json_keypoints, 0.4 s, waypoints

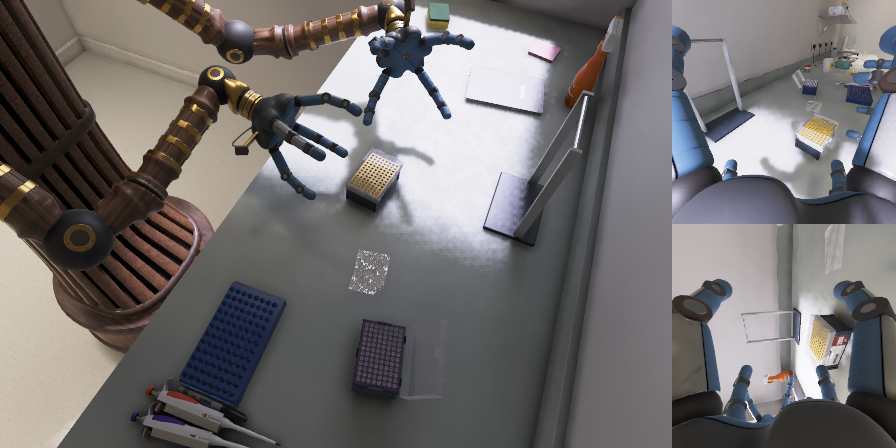R 740 145 152, 98 -9 -19, -7 71 -70, 178, tips 0 -101 181, 98 0 182, 0 97 182, -97 0 181. L 844 368 186, 53 -85 -2, -59 -39 71, 195, tips 0 137 159, 137 0 162, 0 -137 162, -138 0 162. Camera 1002 -413 823, -22 50 -84, 91 42 1
{"right": {"points": [622.2, 155.8, 174.5, 746.7, 74.6, 220.9, 732.3, 216.1, 82.5], "thumb": [0.0, -100.6, 180.6], "index": [98.1, -0.2, 181.7], "middle": [0.2, 97.5, 181.5], "ring": [-97.3, 0.0, 181.4]}, "left": {"points": [780.3, 469.6, 188.0, 780.4, 326.2, 261.8, 907.7, 409.8, 109.5], "thumb": [0.0, 137.0, 158.9], "index": [137.2, 0.0, 162.1], "middle": [0.0, -137.2, 162.1], "ring": [-138.0, 0.2, 161.6]}}

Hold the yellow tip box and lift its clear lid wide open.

{"right": {"points": [631.8, 231.2, 140.3, 753.2, 142.2, 190.0, 744.1, 289.9, 44.9], "thumb": [0.0, -103.6, 178.6], "index": [104.1, -0.2, 178.7], "middle": [0.2, 103.5, 178.5], "ring": [-103.3, 0.0, 178.4]}, "left": {"points": [780.2, 469.6, 188.0, 780.3, 326.2, 261.7, 907.7, 409.8, 109.4], "thumb": [0.0, 136.9, 158.9], "index": [138.2, 0.0, 161.2], "middle": [0.0, -138.2, 161.2], "ring": [-138.2, -0.3, 161.9]}}
